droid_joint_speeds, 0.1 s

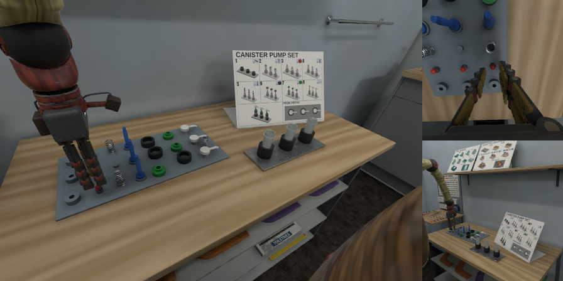R joints -34 45 34 76 0 25 -66, 535 343 66, 0 0 -100, -98 -19 0, 28. Torso joints 409. Base. Camera 156 201 397, 76 -29 -57, -32 -95 6

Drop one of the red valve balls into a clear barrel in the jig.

[0.01, 0.16, 0.01, -0.11, 0.00, -0.07, -0.01, 0.79, 0.000, 0.000, 0.000, 0.00]
